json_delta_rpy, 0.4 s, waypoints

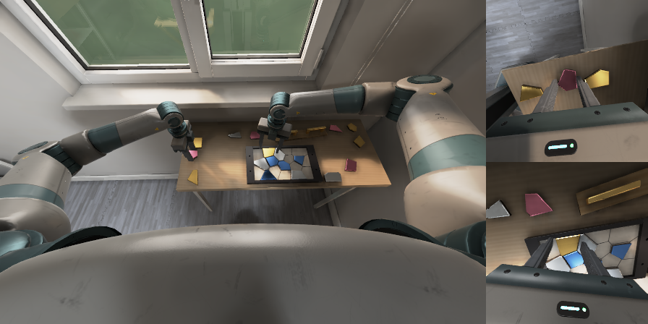R 540 -137 44, -1 1 -100, -32 -95 0, 70. L 525 235 30, 0 0 -100, 100 -6 0, 48. Base. Camera 121 -1 700, 47 -1 -88, -2 -100 0

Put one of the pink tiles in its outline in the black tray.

{"right": {"position": {"x": -11.5, "y": -59.7, "z": 20.0}, "rotation": {"roll": -0.1, "pitch": 0.0, "yaw": -12.9}, "grip": 0.69}, "left": {"position": {"x": -11.5, "y": -59.7, "z": 30.0}, "rotation": {"roll": -0.3, "pitch": 0.2, "yaw": -20.7}, "grip": 0.30}, "base": {"forward": -0.5, "left": -0.3, "turn_left": 0.0}}
